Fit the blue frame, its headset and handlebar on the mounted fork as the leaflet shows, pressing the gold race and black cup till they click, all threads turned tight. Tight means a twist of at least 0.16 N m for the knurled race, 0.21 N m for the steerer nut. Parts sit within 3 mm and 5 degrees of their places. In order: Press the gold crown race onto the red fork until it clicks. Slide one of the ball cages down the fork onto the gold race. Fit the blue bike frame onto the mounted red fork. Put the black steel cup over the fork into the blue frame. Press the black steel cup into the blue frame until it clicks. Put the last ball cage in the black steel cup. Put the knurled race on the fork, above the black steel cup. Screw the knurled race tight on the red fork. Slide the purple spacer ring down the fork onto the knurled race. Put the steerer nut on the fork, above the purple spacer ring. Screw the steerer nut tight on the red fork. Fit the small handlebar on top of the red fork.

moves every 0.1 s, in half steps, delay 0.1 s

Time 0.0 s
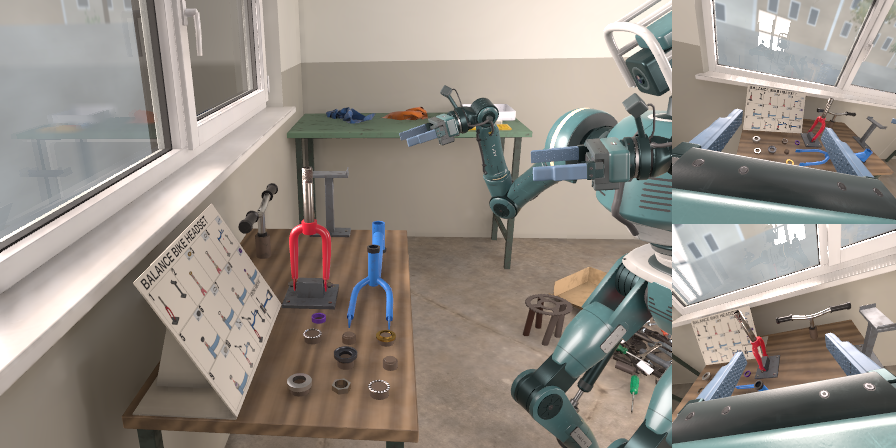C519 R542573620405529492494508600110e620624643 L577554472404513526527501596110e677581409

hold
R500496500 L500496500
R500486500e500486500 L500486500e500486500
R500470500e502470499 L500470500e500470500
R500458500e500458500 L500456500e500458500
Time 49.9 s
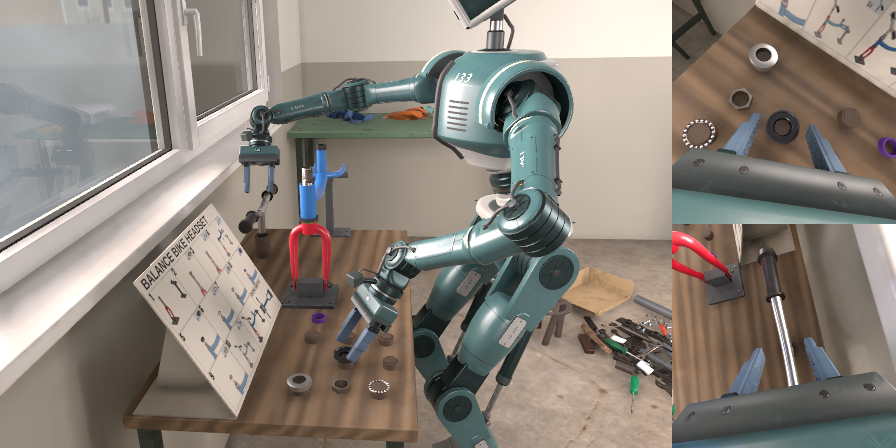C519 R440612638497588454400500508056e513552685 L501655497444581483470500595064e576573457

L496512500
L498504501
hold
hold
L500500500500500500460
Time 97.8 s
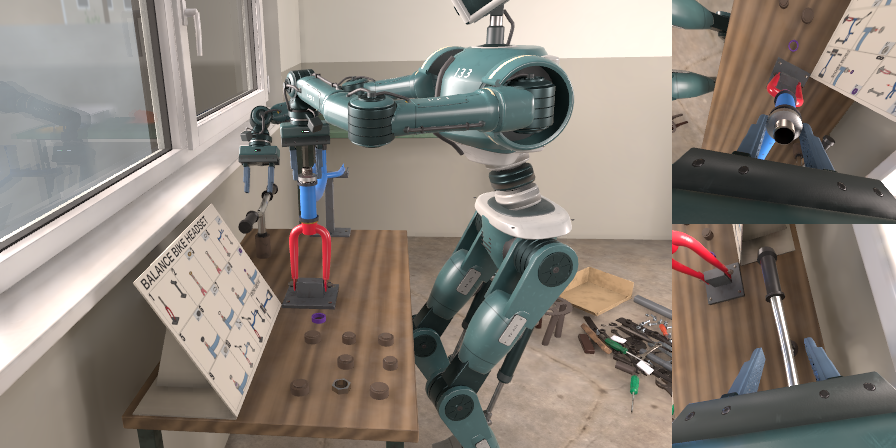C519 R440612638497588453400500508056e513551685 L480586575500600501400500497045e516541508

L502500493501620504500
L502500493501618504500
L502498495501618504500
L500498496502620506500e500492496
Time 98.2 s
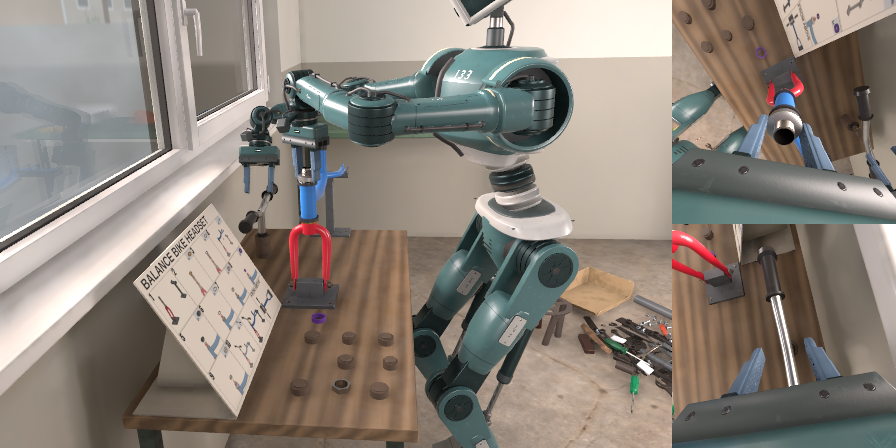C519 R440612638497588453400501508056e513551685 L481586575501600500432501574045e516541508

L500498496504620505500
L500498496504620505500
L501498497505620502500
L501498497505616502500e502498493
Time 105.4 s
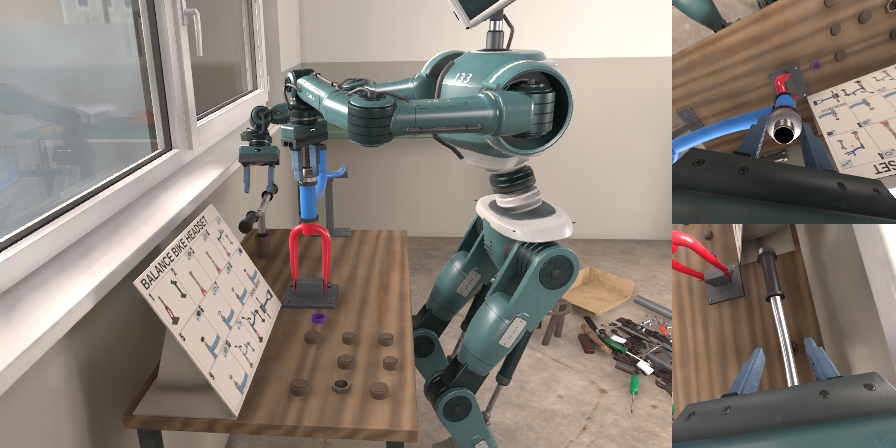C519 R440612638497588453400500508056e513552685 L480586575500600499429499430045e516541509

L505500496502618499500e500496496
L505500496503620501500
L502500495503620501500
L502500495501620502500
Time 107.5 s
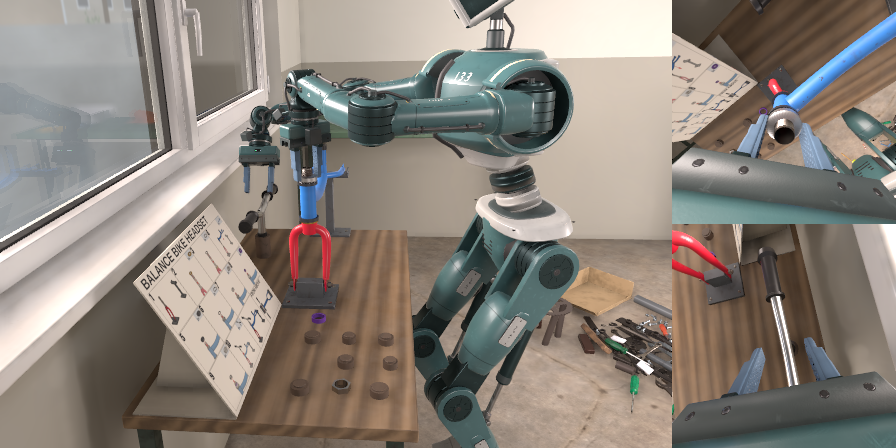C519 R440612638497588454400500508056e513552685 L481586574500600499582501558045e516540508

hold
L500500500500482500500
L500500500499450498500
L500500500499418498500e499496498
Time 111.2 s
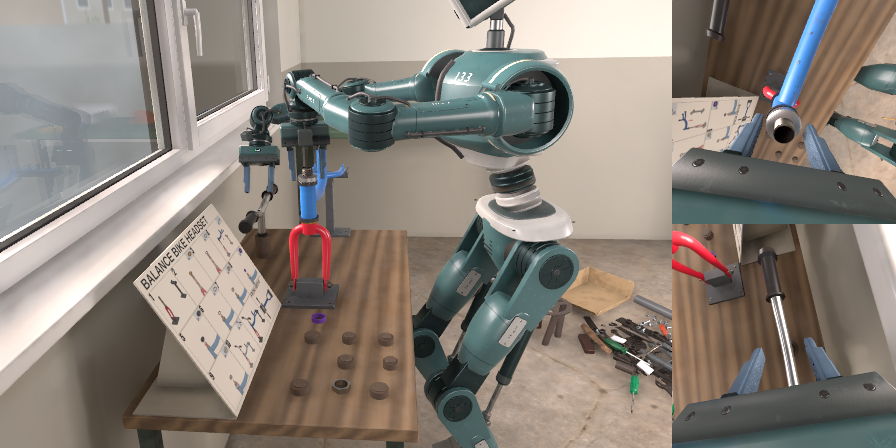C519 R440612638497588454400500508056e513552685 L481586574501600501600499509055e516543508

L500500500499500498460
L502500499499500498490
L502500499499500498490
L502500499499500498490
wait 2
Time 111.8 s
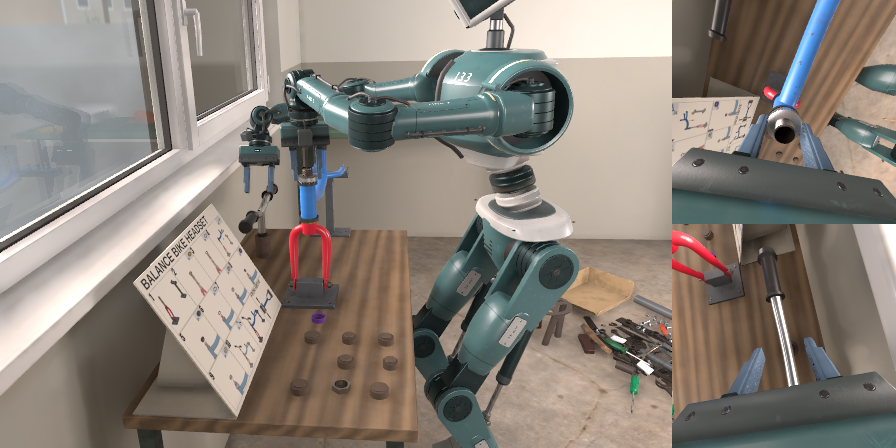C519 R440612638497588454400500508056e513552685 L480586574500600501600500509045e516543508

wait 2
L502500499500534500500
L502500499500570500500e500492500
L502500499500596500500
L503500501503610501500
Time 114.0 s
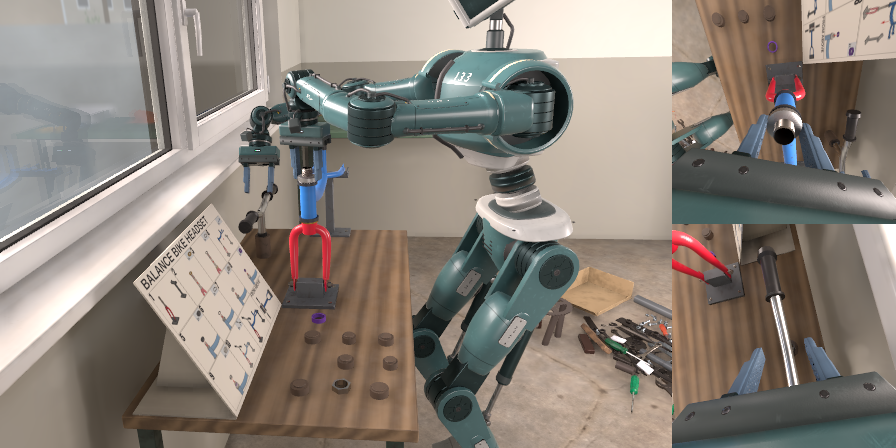C519 R440612638497588453400500508056e513552685 L481586575501600500413501548045e516541509

L500498494501618504500
L500498494502618506500
L500498496504620505500e501496491
L499498496505620502500
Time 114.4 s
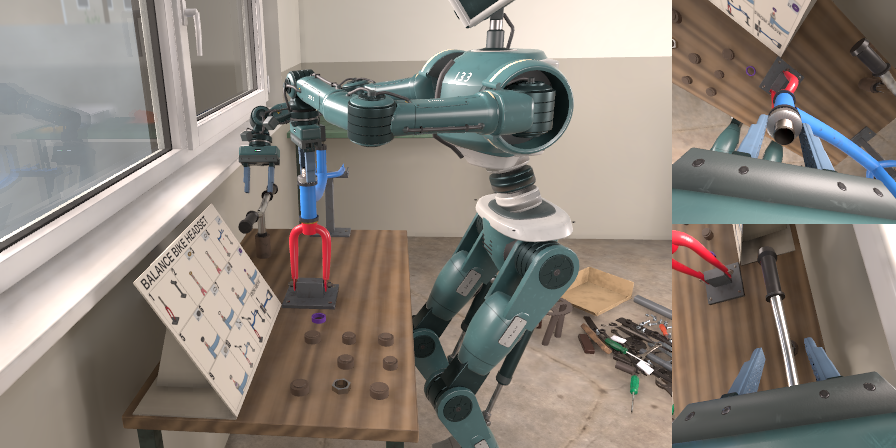C519 R440612638497588453400500508056e513552685 L481586575501600499479501598045e516541509

L499498496505618502500
L499498496505616502500
L499498498504606500500e502498493
L499498498504586500500
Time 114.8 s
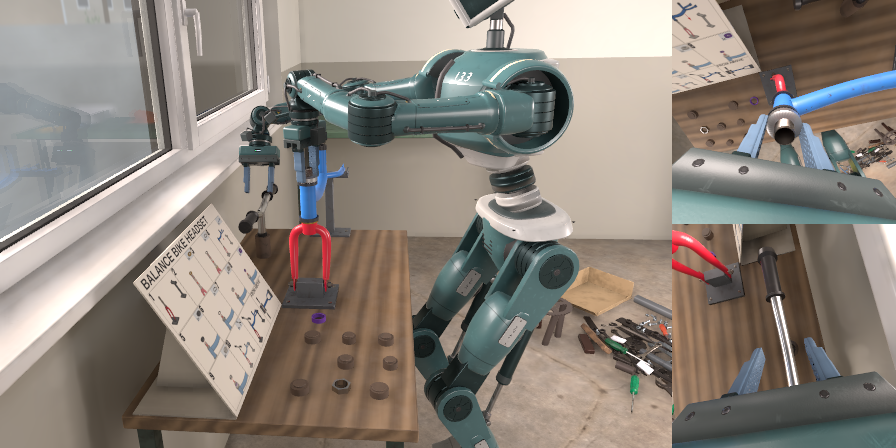C519 R440612638497588453400500508056e513552685 L481586574500600499559501581045e516541509

L499498498504552500500
L499498498502520499500
hold
hold
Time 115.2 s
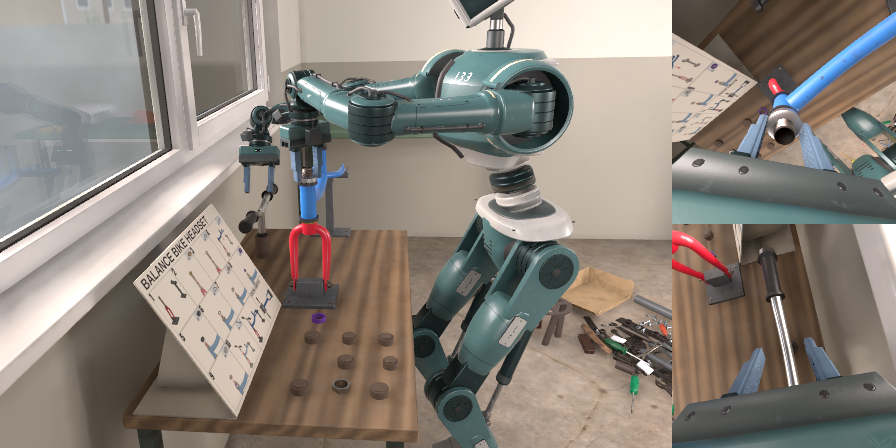C519 R440612638497588454400500508056e513552685 L481586574500600499582500558045e516540508

L500498500501500497512
hold
hold
L502500499500500500500
L502500499500482500500
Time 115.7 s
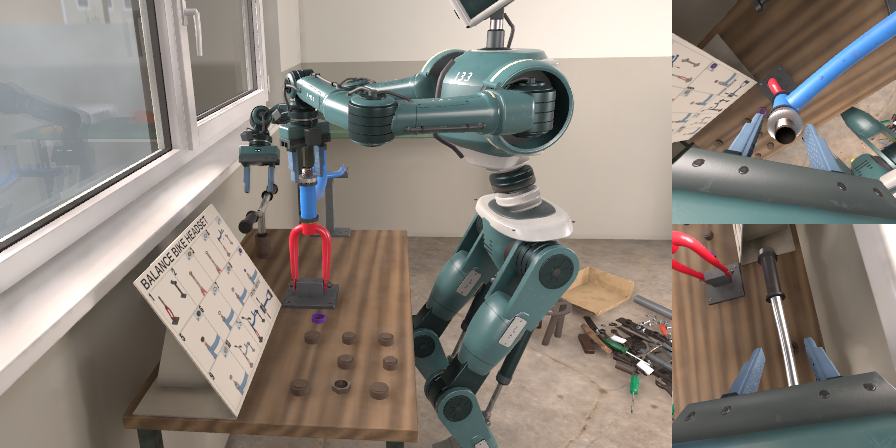C519 R440612638497588454400500508056e513552685 L481586574501600500581500558057e516540508

L500500500499450498500
L500500500499418498500
L500500500497398497500e500496500
L500500500497386497500
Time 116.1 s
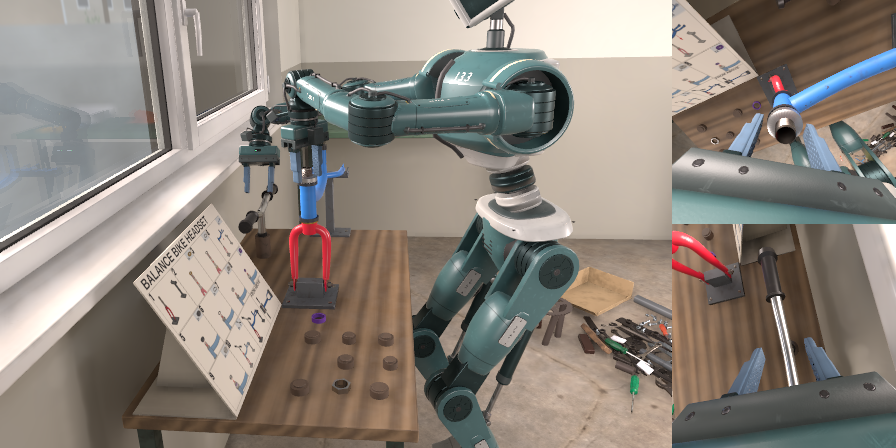C519 R440612638497588454400500508056e513552685 L481586574501600500558500581057e516541508

L498498501497382497500
L501500502499382496500
L501500502499384498500e499496496
L500500500497382499500
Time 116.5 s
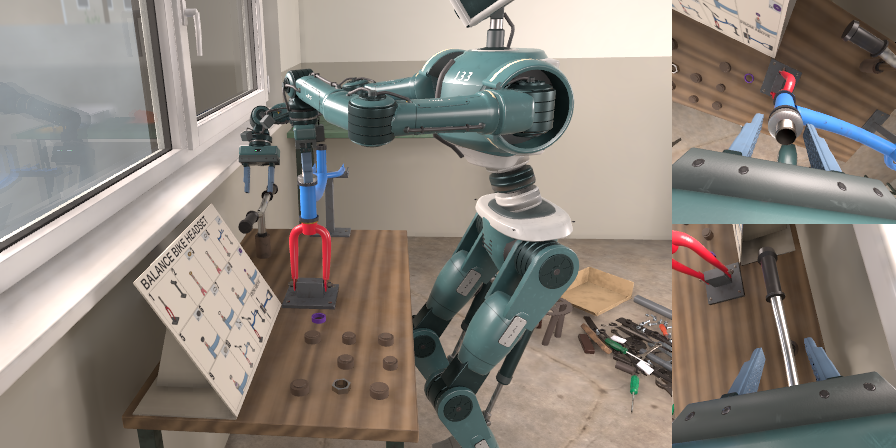C519 R440612638497588454400500508056e513552685 L481586574502600500478500598057e516541508

L500498500497382497500
L500500500499382496500
L500500500499382496500
L500500500497382497500e500500500
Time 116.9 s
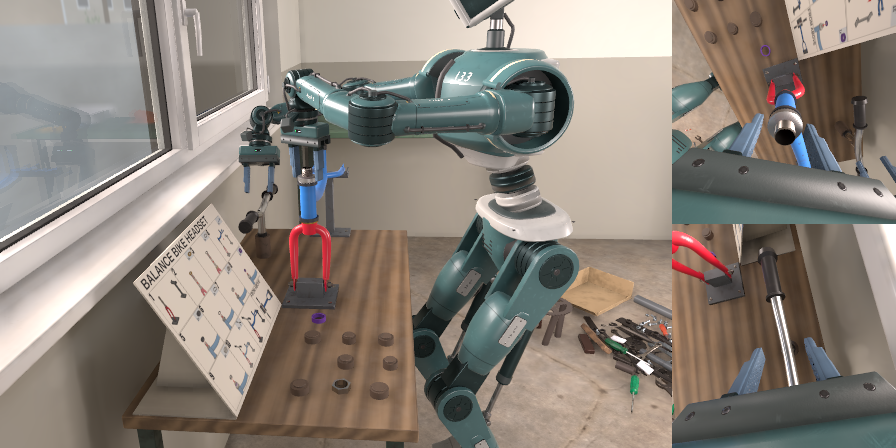C519 R440612638497588454400500508056e513552685 L481586574501600501412501548057e516541508

L500500500497382497500
L500500500497382497500
L499500498499382496500e499494498
L500500500499382496500
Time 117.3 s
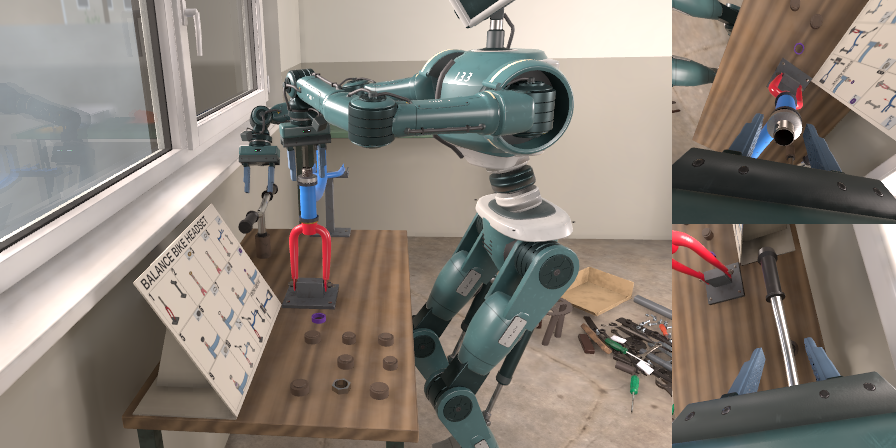C519 R440612638497588454400500508056e513552685 L481586574501600501407501464057e516541508

L500500500497382497500
L500500500497384497500
L500500500497382497500
L500500500499382496500
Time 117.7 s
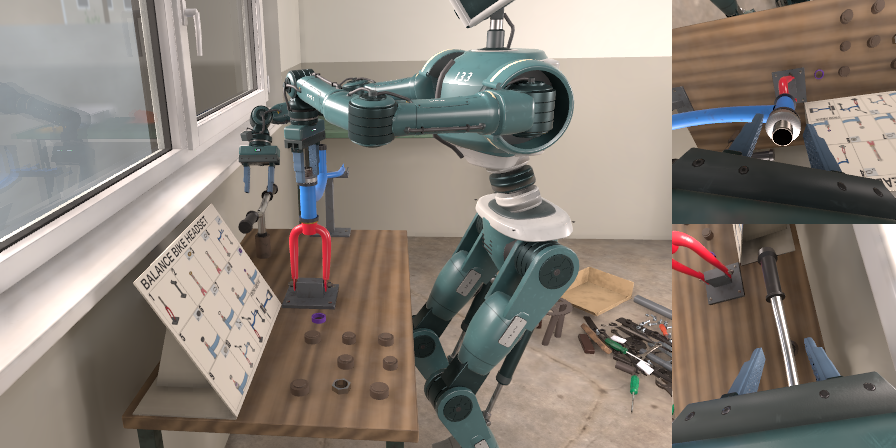C519 R440612638497588454400500508056e513552685 L481586574501600500466501406057e516541508

L500500500499384496500e499496498
L499500498497382497500
L497498499497382497500
L500498500499382496500
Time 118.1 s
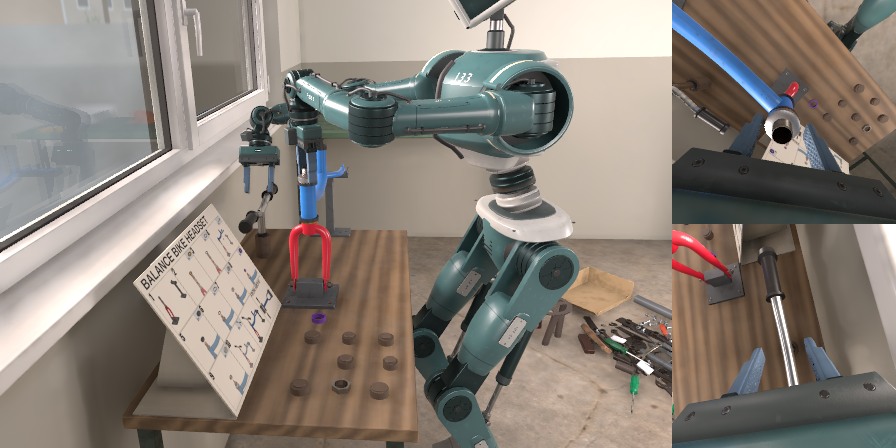C519 R440612638497588454400500508056e513552685 L481586574501600500549500413057e516541508

L501500502499382496500
L500500500497390497500
L500500500497404499500e500498500
L500500500497432499500
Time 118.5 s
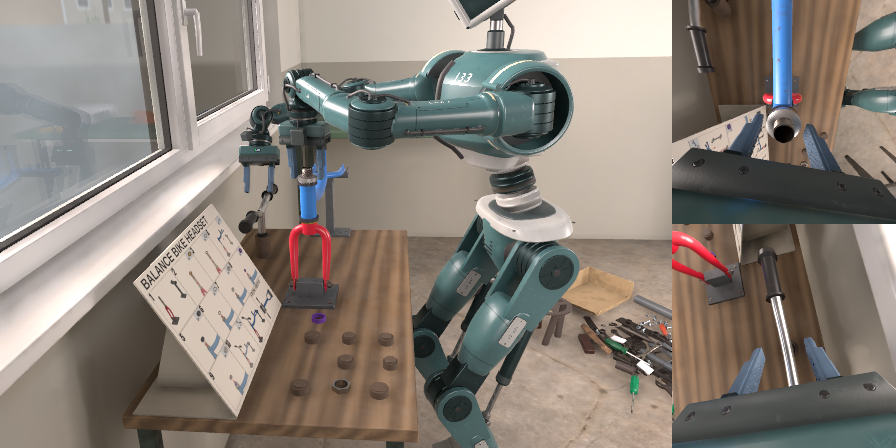C519 R440612638497588454400500508056e513552685 L481586574501600501598499479057e516542508

L500502500500468500500
L500502500
L500500500500500500500
hold
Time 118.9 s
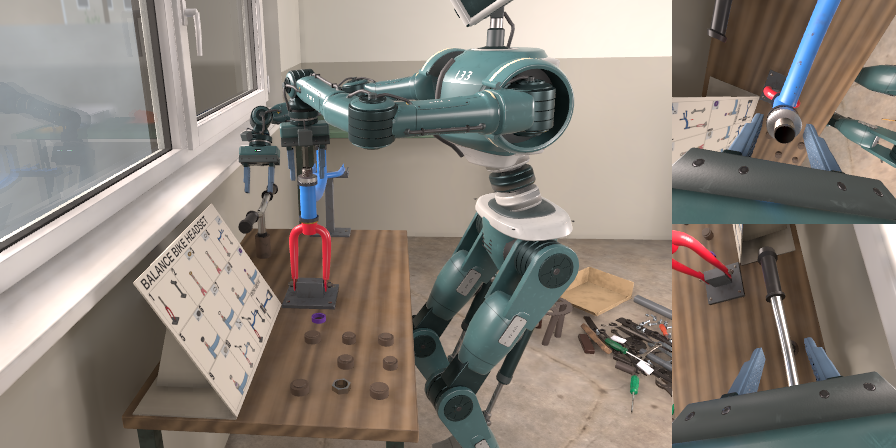C519 R440612638497588454400501508056e513552685 L481586574501600501600499510057e516542508

L500500500500500500460
L500498500500500500460
L500498500500500500460
L500500500500500500490
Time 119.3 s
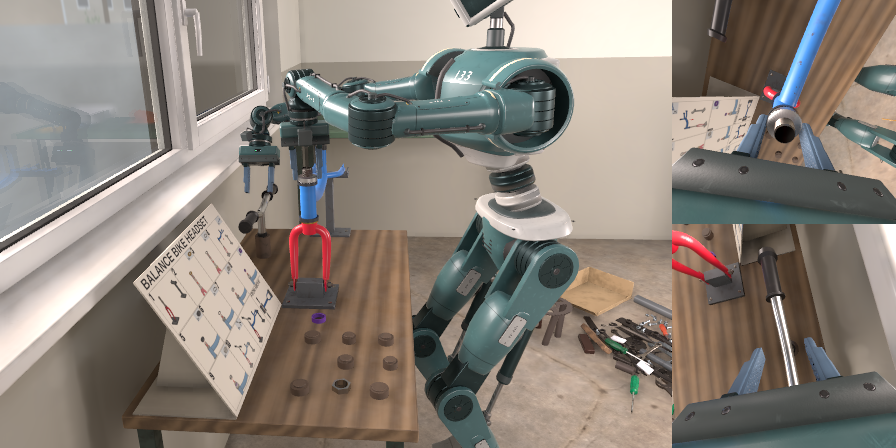C519 R440612638497588454400500508056e513552685 L480586574501600500600499510045e516541508

L500500500500500500490
L500500500500500500490
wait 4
L500500500500534500500
L500500500501572502500
L500500500501598502500e500494500
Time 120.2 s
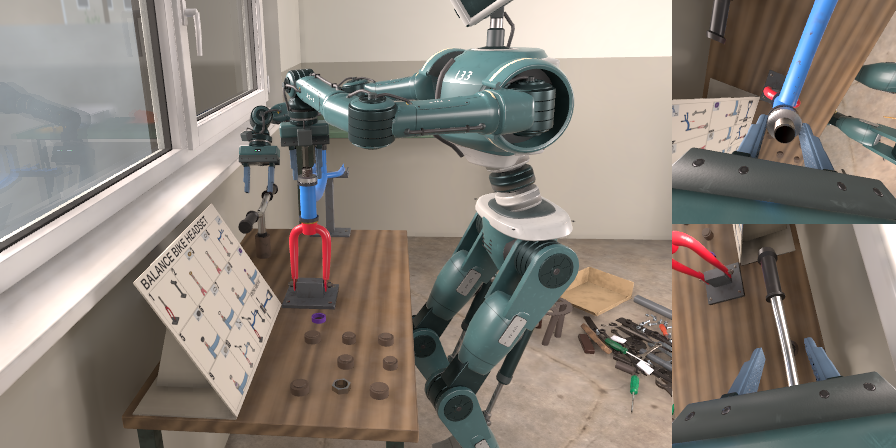C519 R440612638497588454400500508056e513552685 L480586574501600500600499501045e516542508

L502500499501610504500
L502500499503620503500
L502500499503622503500
L504500499503620503500e499494498
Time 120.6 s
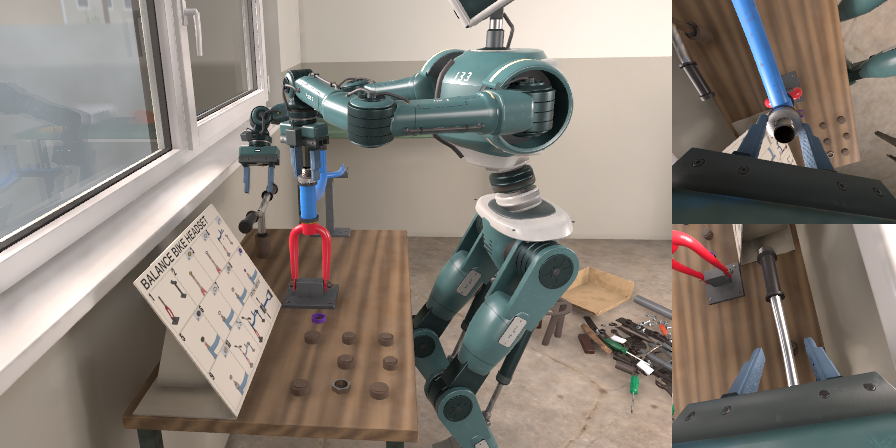C519 R440612638497588453400501508056e513552685 L480586574501600499572498431045e516541509

L504500499503620503500
L504498499503622503500
L504498499505622502500
L505500496504620500500e501498491
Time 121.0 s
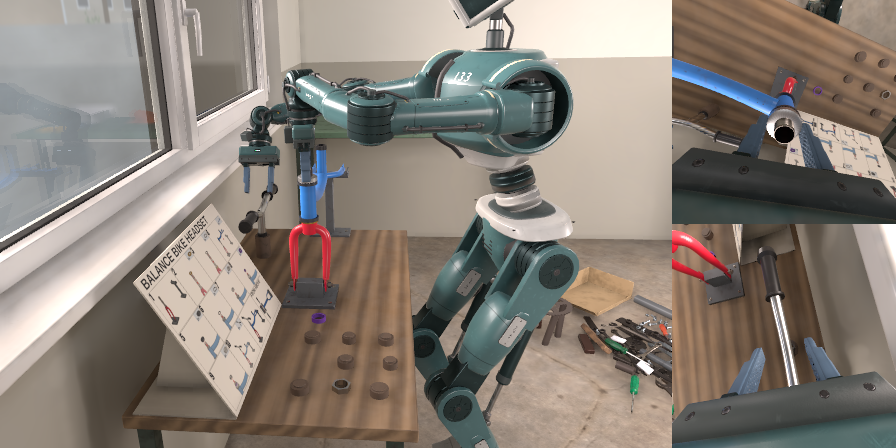C519 R440612638497588453400501508056e513552685 L480586575500600498492498400045e516540509

L505500496503620501500
L505500496502620499500
L502500495502622499500
L502500495501622502500e500496496
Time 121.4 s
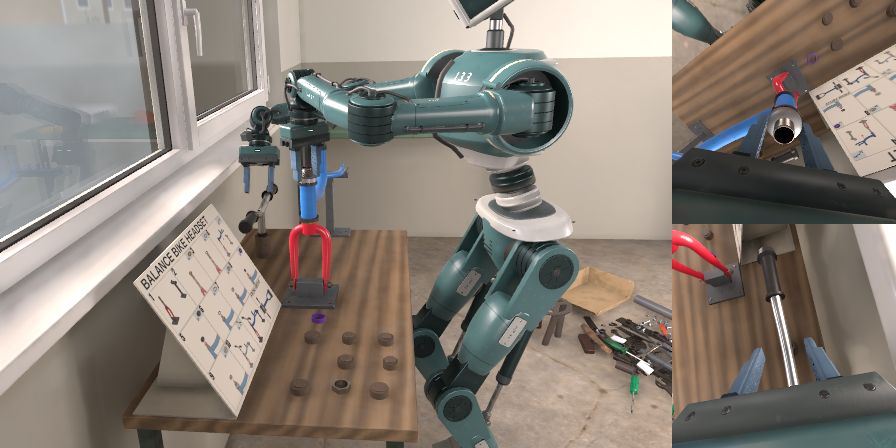C519 R440612638497588453400500508056e513552685 L480586575499600500419499442045e516540509

L502500495501620502500
L502500493501620502500
L500500494501620502500
L500500494501622504500e500498496
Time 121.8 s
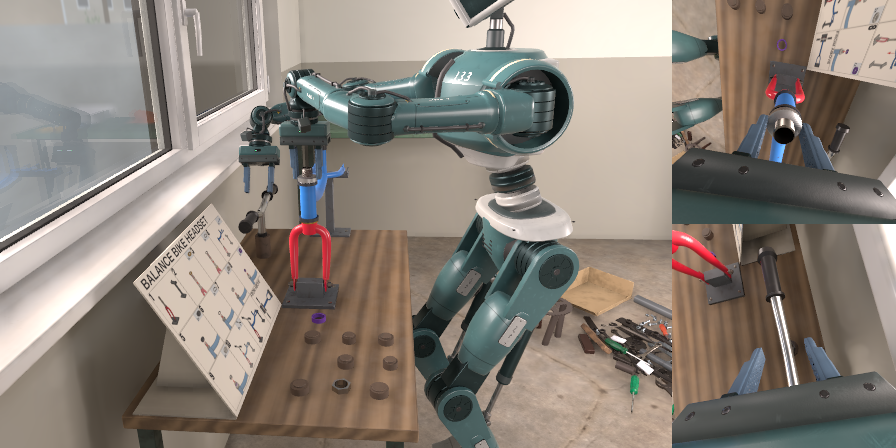C519 R440612638497588453400500508056e513552685 L481586575500600500403500526045e516540508

L500500494501620504500
L498500494502620506500
L499500496504618505500e500498494
L499500496503606503500
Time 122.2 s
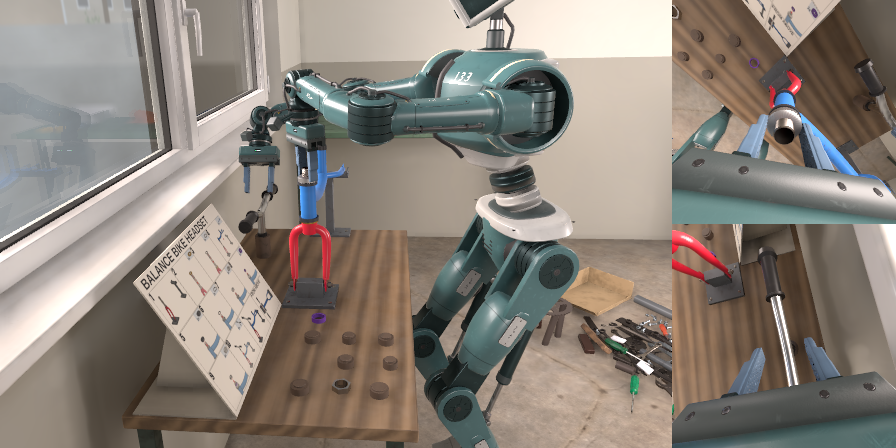C519 R440612638497588453400500508056e513552685 L481586575501600499459501591045e516540509

L497500497503590503500
L497498497503568503500
L497498499505550502500
L497498499504536500500
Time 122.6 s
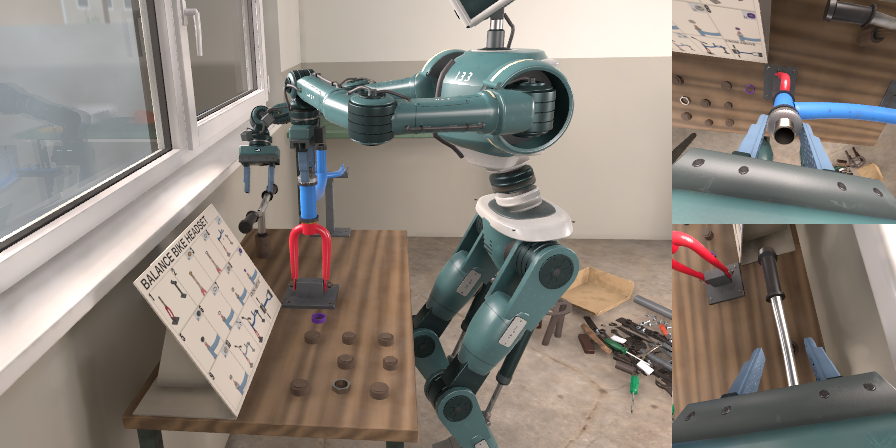C519 R440612638497588453400500508056e513552685 L481586575501600498523501597045e516540509

L497498499503524501500e500496496
L497498499503512501500
hold
hold
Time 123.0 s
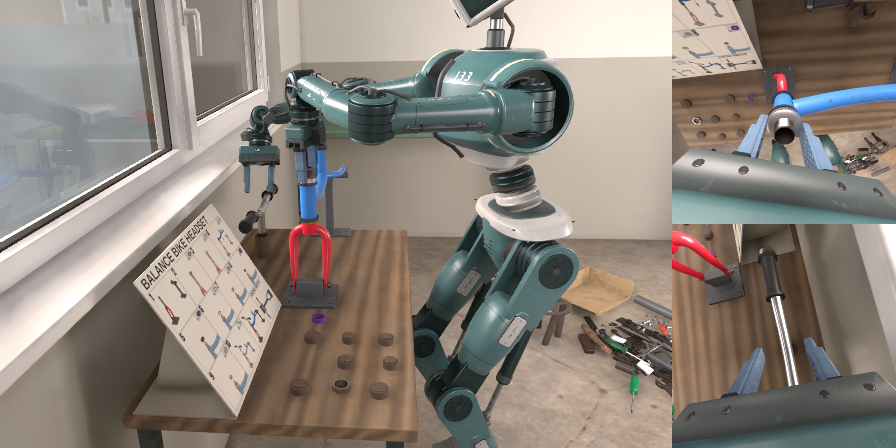C519 R440612638497588454400500508056e513552685 L481586575500600499541501591045e516540508

L497498499502502499514
hold
hold
hold
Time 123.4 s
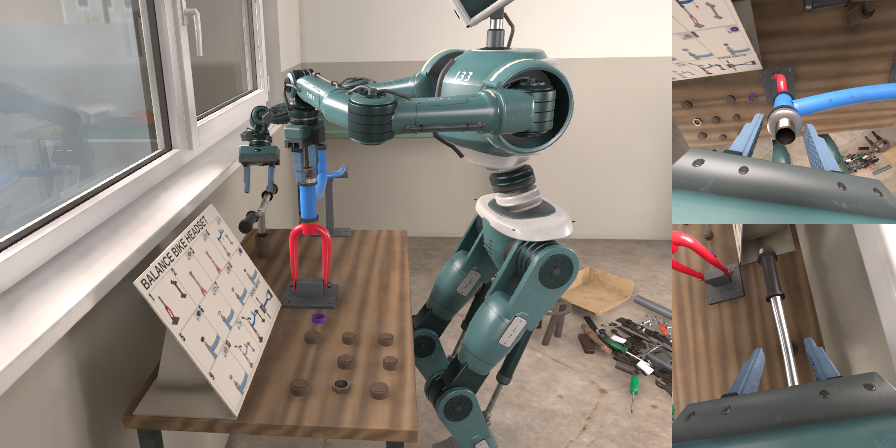C519 R440612638497588454400500508056e513552685 L480586574500600499542501591059e516540508

hold
hold
L500482500501498504492
L501460497503496507500
L505442481505494513500
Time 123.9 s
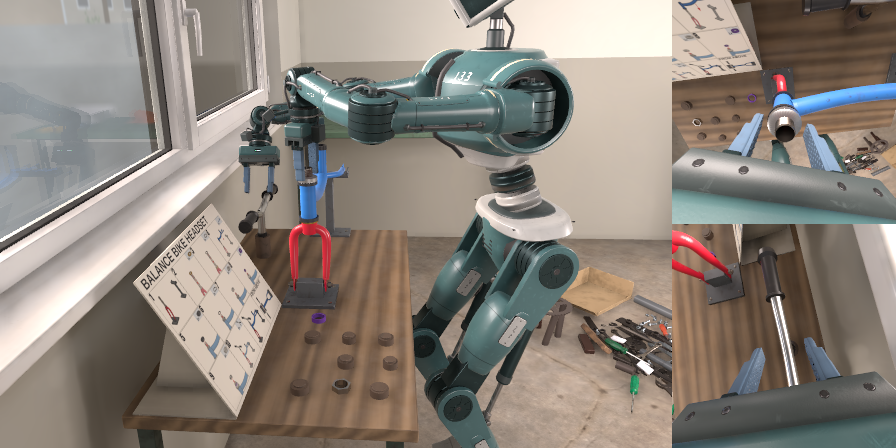C519 R440612638497588454400500508056e513552685 L480583574499600500541500591052e516539508

L512442459506492515500
L522464429507492517500e533486410
L530498411507492519500e549504389
L528536414507492519500
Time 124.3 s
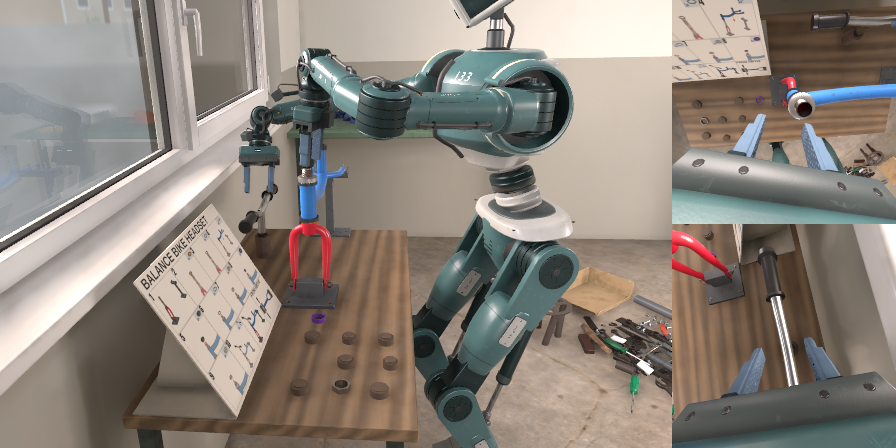C519 R440612638497588453400500508056e513552685 L484574564487599505536500593051e520535496

L521566432507490519500
L511590457507490519500
L505604474505492517500
L502608484504492516500
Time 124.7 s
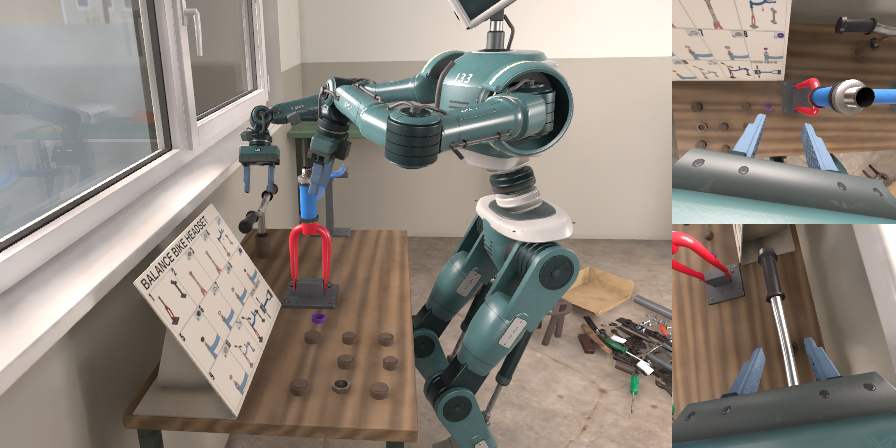C519 R440612638497588454400500508056e513552685 L488589551472596509530500595051e531543477

L501608487505492517500
L500608485505492517500
L500608485505492517500
L500606485503492518500
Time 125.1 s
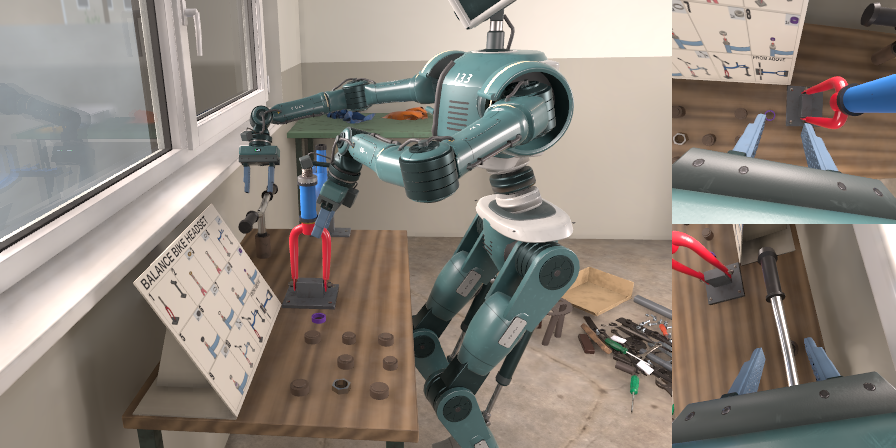C519 R440612638497588454400500508056e513552685 L488612548460591511525500597051e537556472

L500606485503492518500
L500606485503492518500
L500600485503492518500
L500586485504492516500
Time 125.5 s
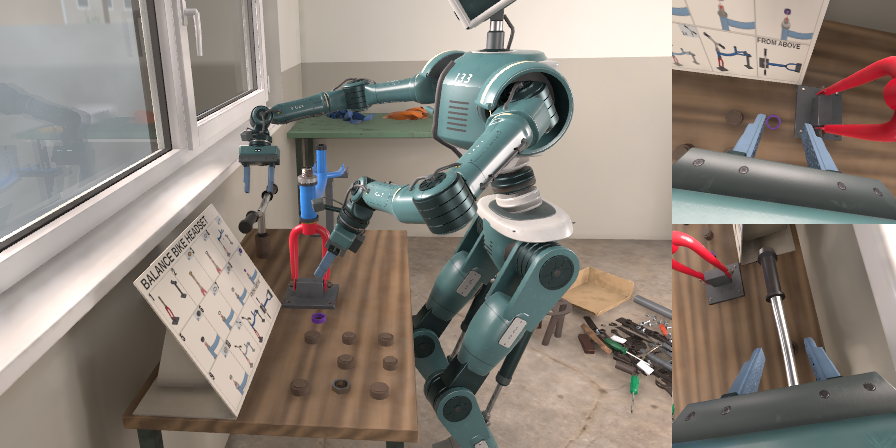C519 R440612638497588454400500508056e513552685 L488635545448585510520500598051e544569471

L499572487503494512500
L499550492501496508500
L501532497500498506500
L501516497
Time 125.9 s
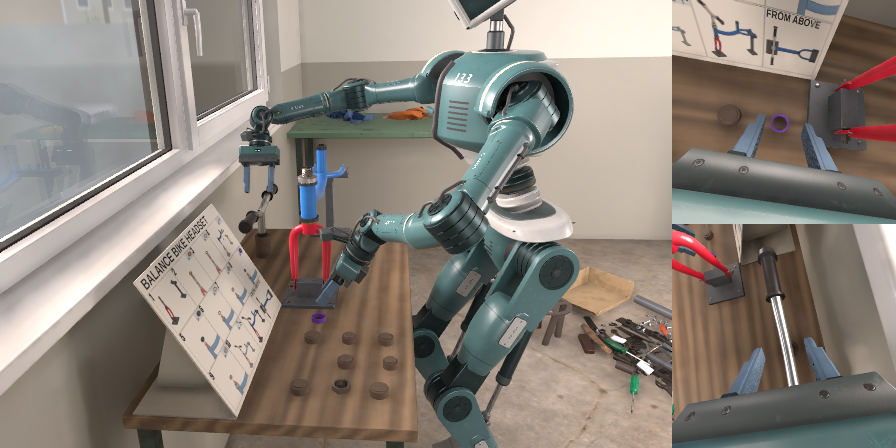C519 R440612638497588454400500508056e513552685 L488648543441580510516500599051e549578472

hold
hold
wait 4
L492516501
L486532501
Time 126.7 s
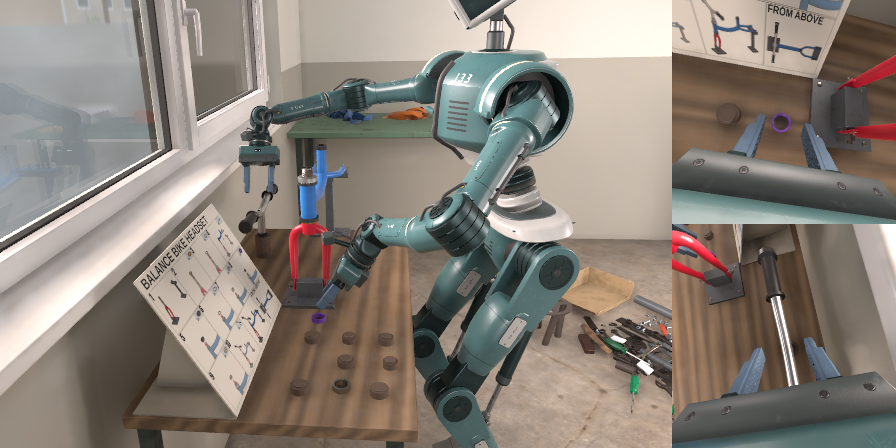C519 R440612638497588454400500508056e513552685 L488650543440580510516500599051e550579473

L484540504
L486536501
L488530503
L491524499
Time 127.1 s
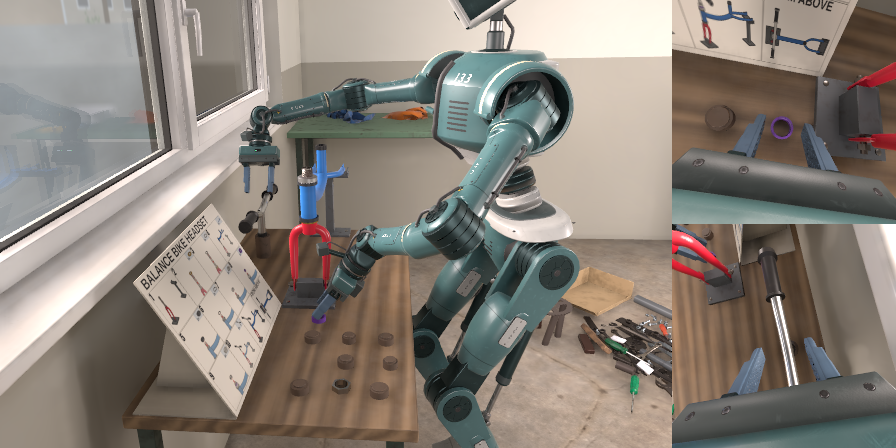C519 R440612638497588454400500508056e513552685 L485657543441580510516500599051e549582476

L494512502
L498504501
hold
hold
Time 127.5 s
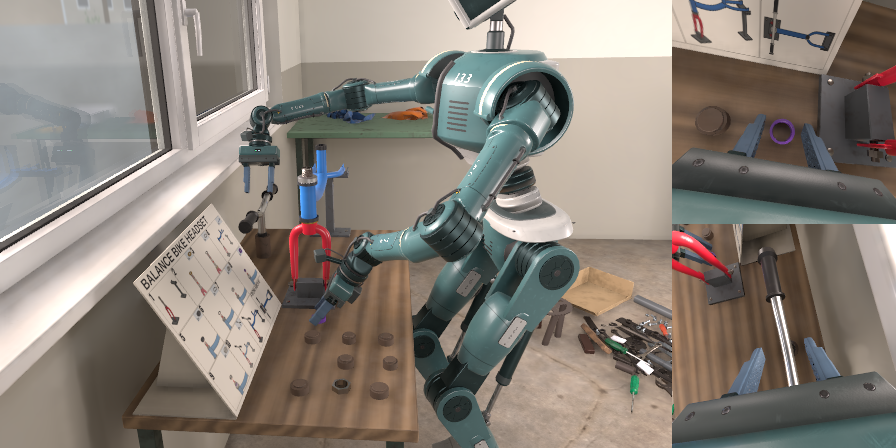C519 R440612638497588454400500508056e513552685 L484660544440580510516500599051e548584478

L499500498500500500460
L500498500500500500460
L500498500500500500460
L500500500500500500463
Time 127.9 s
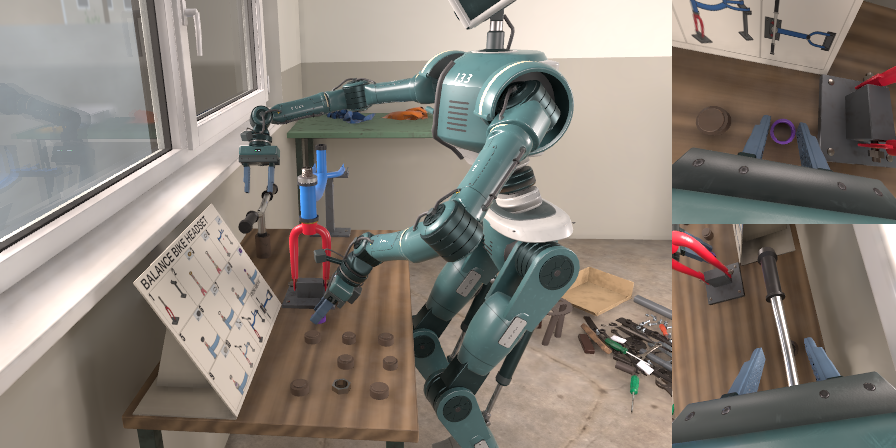C519 R440612638497588454400500508056e513552685 L484660543441580510516500599034e548584477

hold
hold
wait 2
L500480500500502500500
L501458502
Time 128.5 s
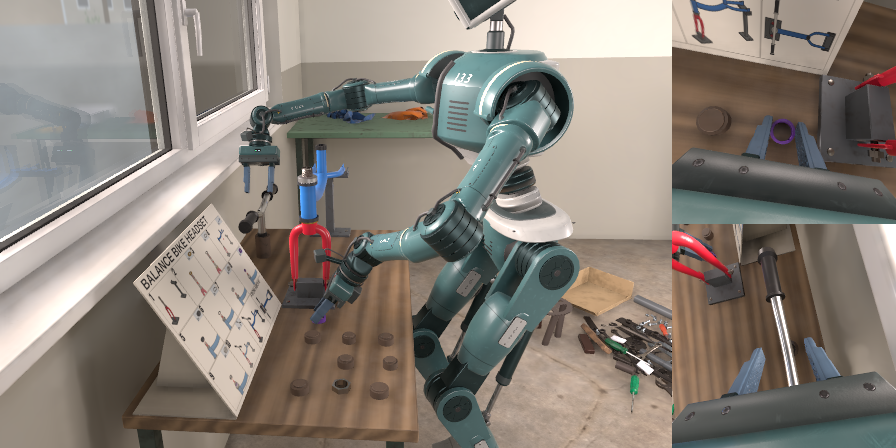C519 R440612638497588454400500508056e513552685 L484660543441580510516500599032e548584477

L498428505500504500500
L498408507500504500500
L497396510500504500500
L499394513500504500500
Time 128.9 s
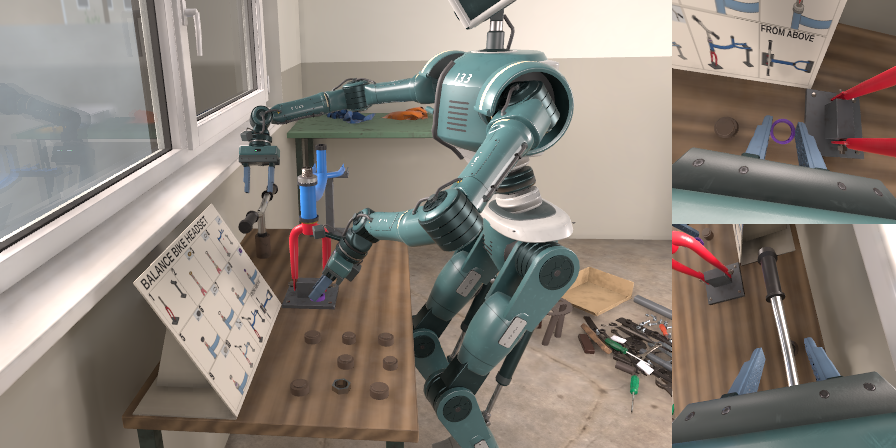C519 R440612638497588454400500508056e513552685 L484644544441580511519500598032e547577473

L498392518500504500500
L498390516500506500500
L498392516
L498392516500504500500
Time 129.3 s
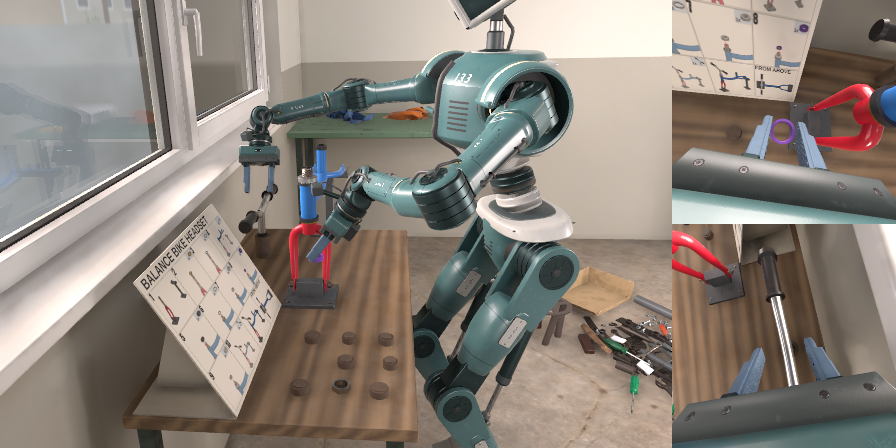C519 R440612638497588454400500508056e513552685 L483620547441580513522500598032e543567470

L497394519500506500500e477442502
L496392517
L498392516500504500500
L498394516500504500500
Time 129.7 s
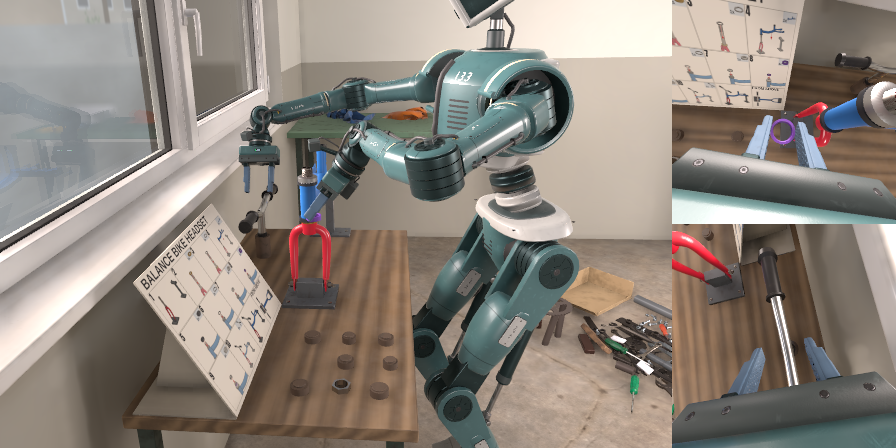C519 R440612638497588454400500508056e513552685 L483597551441580515524500597032e539555470

L497394519500506500500
L496398527500506500500
L491422553500506500500
L487450576
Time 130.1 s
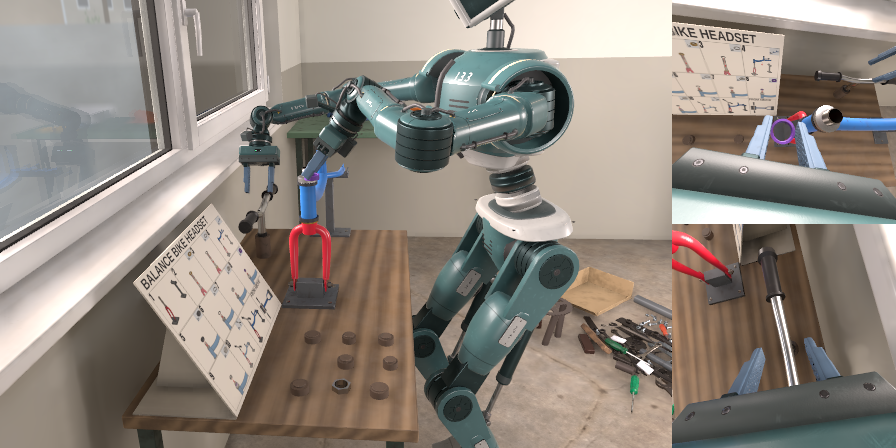C519 R440612638497589454400500508056e513552685 L482576556442580517528500596032e535544473

L486478581500504500500
L489496571
L493504552
L494504535
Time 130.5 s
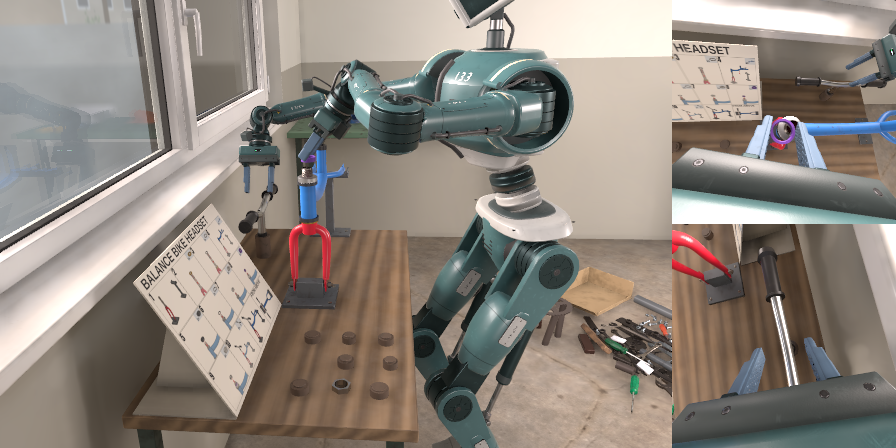C519 R440612638497589454400500508056e513552685 L480572572443580518530500595032e525539486

hold
L499500503
L500500500
L500500500500502500500
